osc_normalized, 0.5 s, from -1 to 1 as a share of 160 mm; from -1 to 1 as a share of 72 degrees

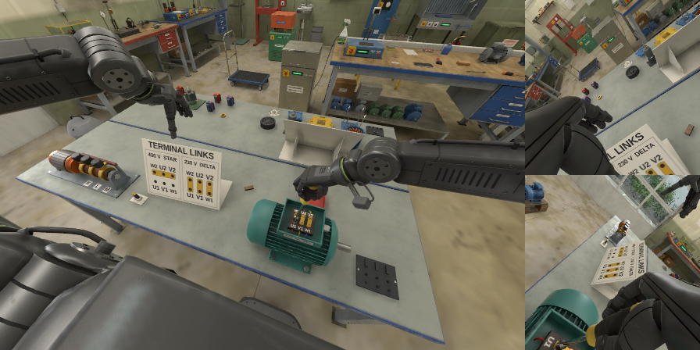R 419 -5 395, 3 2 -100, 8 100 3, 21, tips 10 22 104, 18 51 105, 3 59 104, -10 53 102, -23 53 91. L 443 369 528, 0 0 -100, -98 -21 0, 81, tips 13 10 103, 18 -89 104, 3 -90 105, -11 -90 102, -24 -88 86. Base. Camera 126 25 802, 61 21 -77, 33 -94 0

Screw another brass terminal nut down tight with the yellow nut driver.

[-0.004, 0.045, 0.004, -0.033, -0.005, -0.063, 0.86, 0.009, 0.000, -0.006, 0.000, 0.000, 0.000, 0.000, 0.000, 0.000, 0.000, 0.000, 0.000, 0.000, 0.000, 0.000, 0.001, 0.005, -0.002, 0.000, 0.000, 0.000, -1.00, 0.000, 0.000, 0.000, 0.000, 0.000, 0.000, 0.000, 0.000, 0.000, 0.000, 0.000, 0.000, 0.000, 0.000, 0.000, 0.000, 0.000, 0.000]
